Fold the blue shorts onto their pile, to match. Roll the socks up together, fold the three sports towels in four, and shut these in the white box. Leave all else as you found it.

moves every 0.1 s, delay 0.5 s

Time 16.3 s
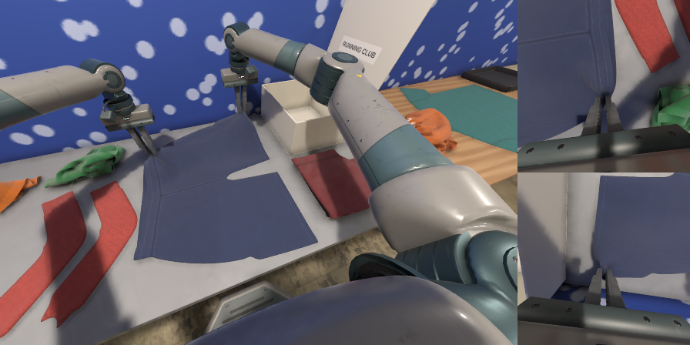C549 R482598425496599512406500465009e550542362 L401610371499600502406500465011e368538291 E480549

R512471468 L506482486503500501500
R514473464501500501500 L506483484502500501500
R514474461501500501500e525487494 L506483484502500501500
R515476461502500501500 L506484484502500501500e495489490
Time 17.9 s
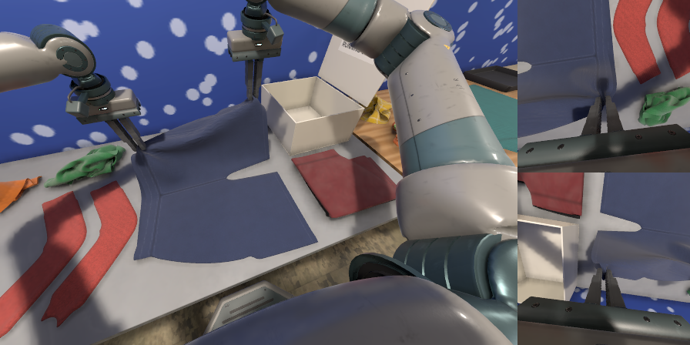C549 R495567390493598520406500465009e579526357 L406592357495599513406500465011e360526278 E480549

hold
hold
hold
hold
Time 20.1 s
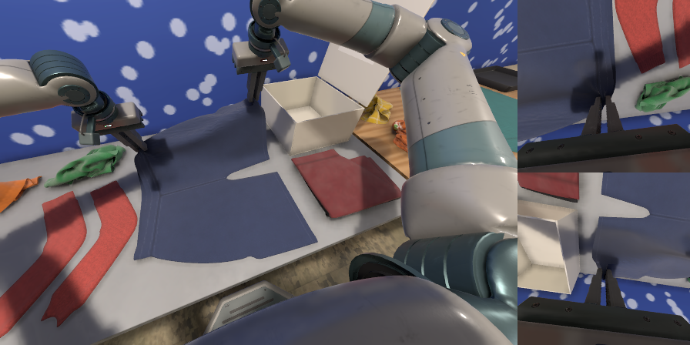C549 R495569390483587546406500465009e590529355 L404595360484589543406500465011e354528271 E480549

R500499498513500505500 L499501503515500505500
R500499498511500504500 L499501502513500505500
R501499498510500503500 L499500501510500504500
R501499498506500502500 L500499500507500503500
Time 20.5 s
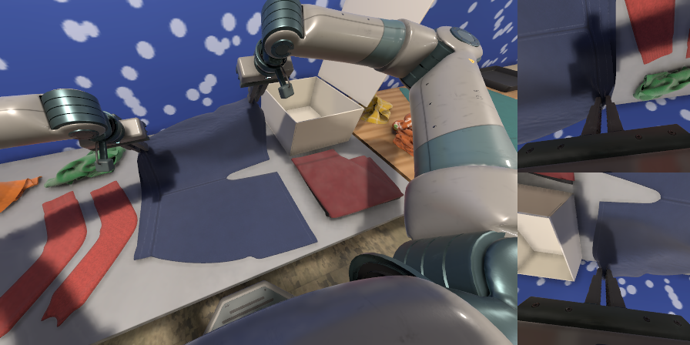C549 R495569390476573564406500466009e595533353 L404596362477575562406500465011e352533270 E480549

L500499500503500501500
hold
hold
L500499499
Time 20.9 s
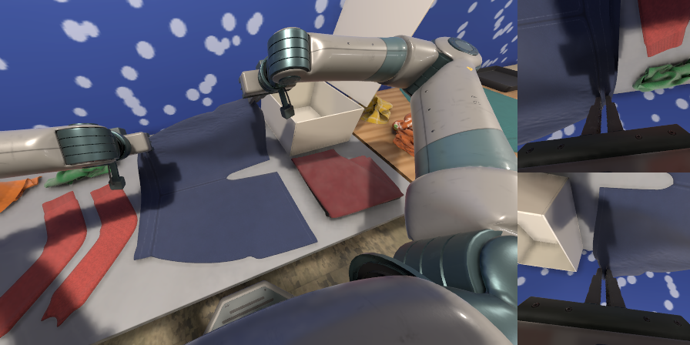C549 R495569390473561575406500465009e597536353 L403597363472561574406500465011e351540270 E480549

hold
hold
hold
R500498500
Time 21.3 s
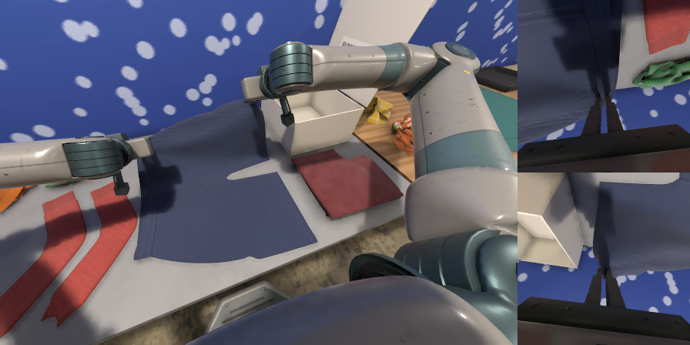C549 R495569390472557577406500465009e597537353 L403597363472557577406500465011e350541270 E480549

hold
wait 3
B499500500
B494500500
B483500500
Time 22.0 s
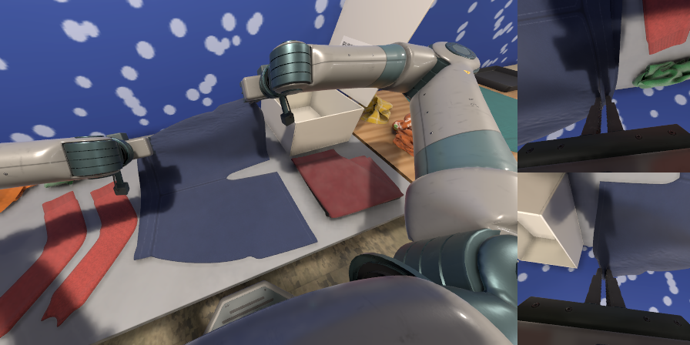C549 R495568390472558577406500465009e597537353 L403597363472557577406500465011e350541270 E480549

B469500500
B457500500
B448500500
B442500500
B438500500
B436500500
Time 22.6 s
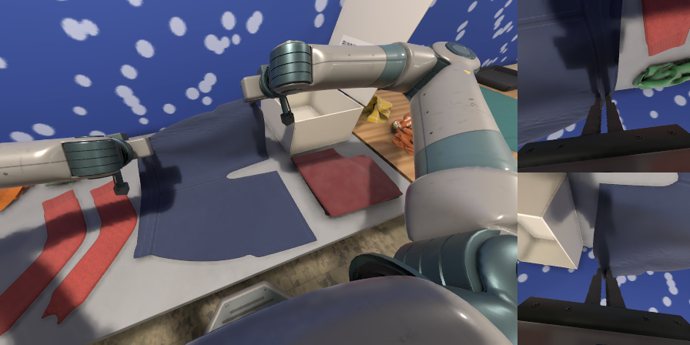C549 R495569389472558576406500465009e599537349 L404598362472558576406500465011e352540266 E480549

B436500500
B440500500
B446500500
B454500500
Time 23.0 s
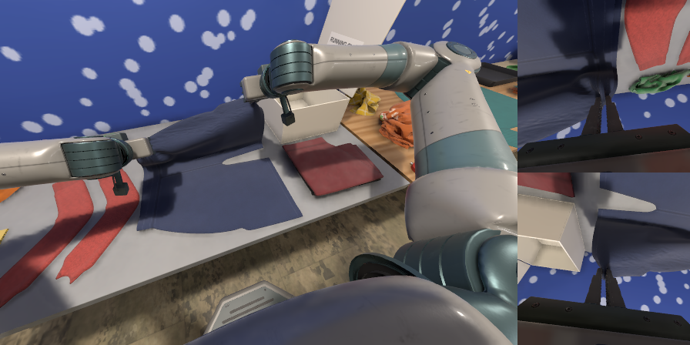C549 R495568390472557577406500465009e599537350 L403597363472557577406500465011e352541266 E480549

B464500500
B475500500
B488500500
hold
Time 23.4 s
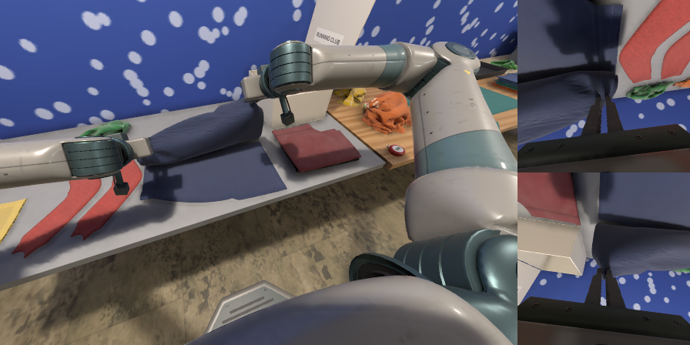C549 R495568390472557577406500465009e597537354 L403597364472557577406500465011e350541271 E480549

hold
hold
hold
hold
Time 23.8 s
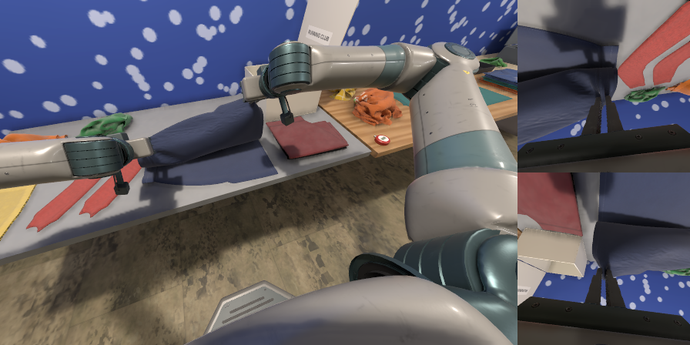C549 R495568391472557577406500465009e597537354 L403597364472557577406500465011e350541271 E480549

hold
hold
hold
hold
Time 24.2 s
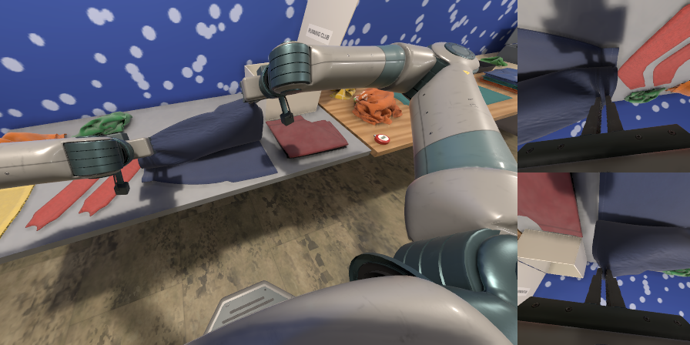C549 R495569390472558577406500465009e597537353 L403597363472558577406500465011e351541269 E480549

hold
E507498
E529492
E556484
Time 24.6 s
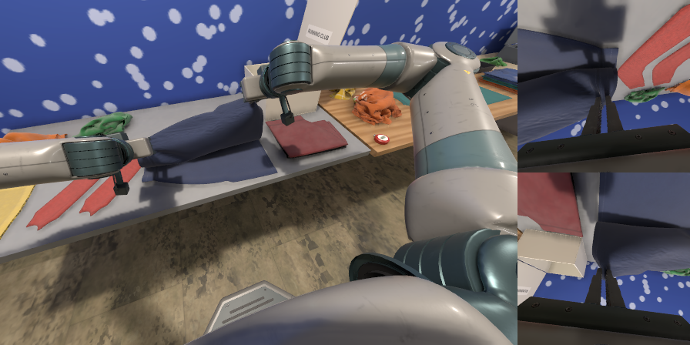C549 R495568390472558577406500465009e597537353 L403597363472557577406500465011e350541270 E480549

E575479
E571480
E548486
hold
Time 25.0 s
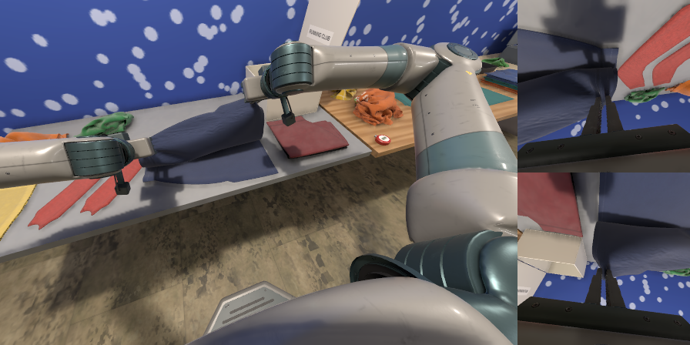C548 R500569390474558578405500469009e601537350 L408597366474557578405500469011e352541275 E482548

hold
hold
hold
hold
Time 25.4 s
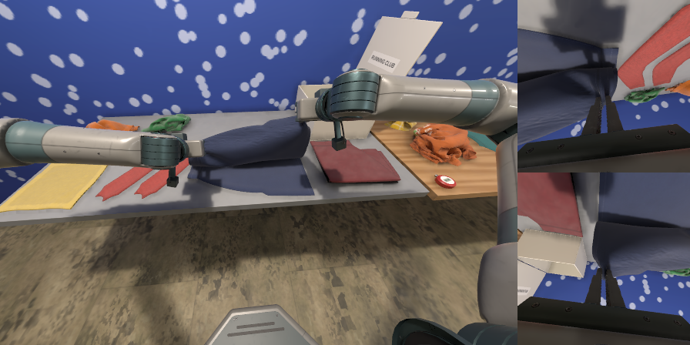C543 R547570382498558582400500498009e632539313 L452599387498557582400500498011e371542316 E499543

hold
R500494505 L500493504
R500488511 L500486509
R500482518 L500480514
R500480521 L500476517
R500478524 L500474520
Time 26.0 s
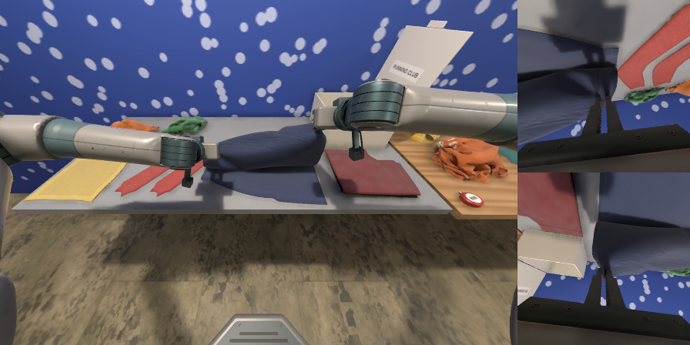C543 R550570381500558582400500500009e633539311 L454599387500557582400500500011e373543318 E500543

R500476526 L499473522e504484500
R500476528 L499473523
R500477529e491491506 L499474524
R500480530e488492508 L500477525
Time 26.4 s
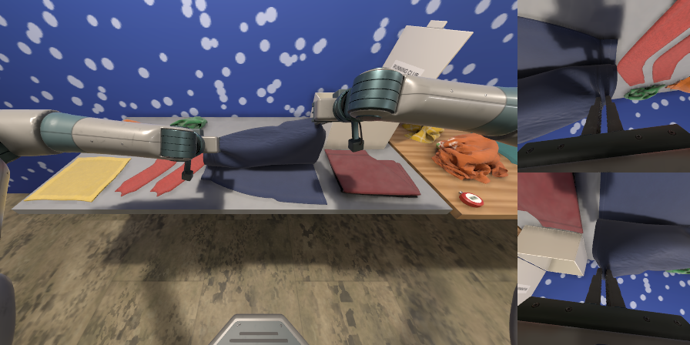C543 R550565387500558582400500500009e632537312 L455593392500558582400500500011e373540318 E500543

R499483531e489494508 L500480526
R499486534e487497510 L500484527
R500488537 L500488529
R500490537 L500491530
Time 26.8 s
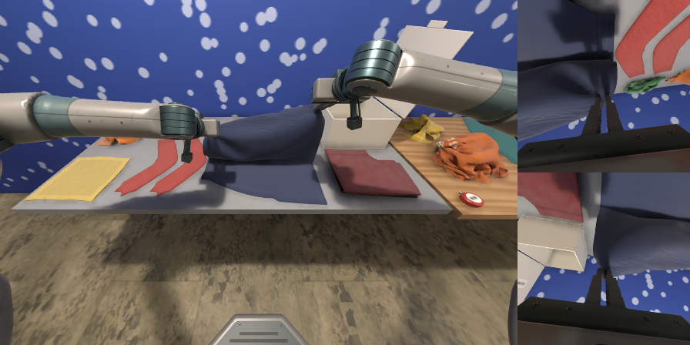C543 R550557397500558581400500500009e629534314 L454584400500558582400500500011e375534318 E500543

R500493535 L500494529
R500498530 L499498526
R500503524 L499503522
R500509520 L500509519e510506508
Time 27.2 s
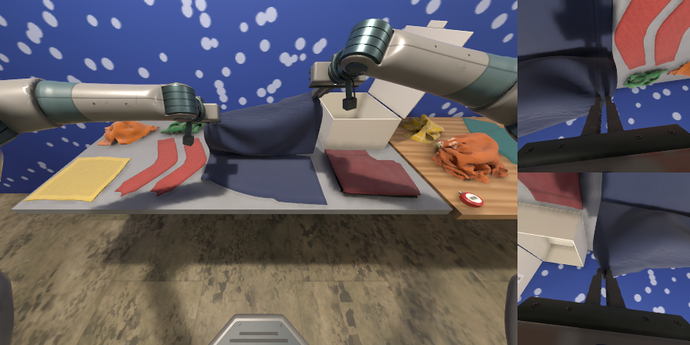C543 R550553409500558581400500500009e624531317 L454578411500558582400500500011e378531319 E500543

R500512517 L500512517
R500512514 L500513514
R500511511e494504505 L500512511
R500506506e496502503 L500507506
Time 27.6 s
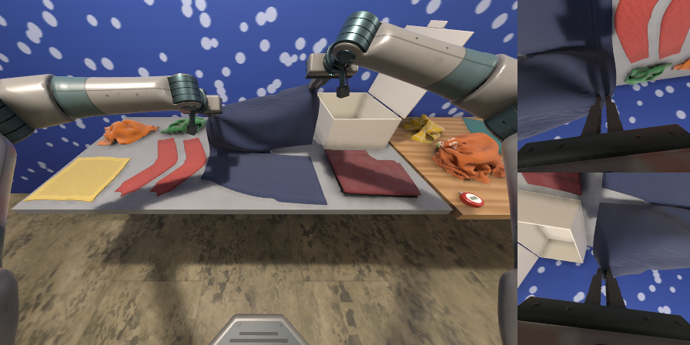C543 R550552421500558581400500500009e619533321 L454578421500558582400500500011e381533322 E500543

hold
hold
hold
hold
